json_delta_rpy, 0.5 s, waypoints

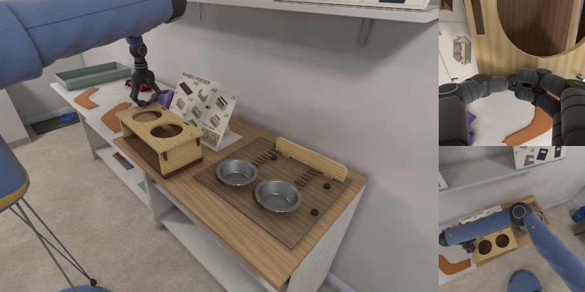R 804 174 155, 0 0 -100, -93 36 0, 10, tips 0 -17 158, 15 16 160, -15 15 160. Base. Camera 55 -794 685, 68 48 -56, 57 -82 0

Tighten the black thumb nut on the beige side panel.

{"arm": {"position": {"x": -2.0, "y": -3.0, "z": 0.4}, "rotation": {"roll": -0.2, "pitch": -0.2, "yaw": -43.6}, "grip": 0.00, "thumb": {"thumb_x": 0.0, "thumb_y": 13.1, "thumb_z": -7.4}, "index": {"index_x": 0.0, "index_y": -12.9, "index_z": -7.0}, "middle": {"middle_x": 0.0, "middle_y": -12.2, "middle_z": -6.1}}}
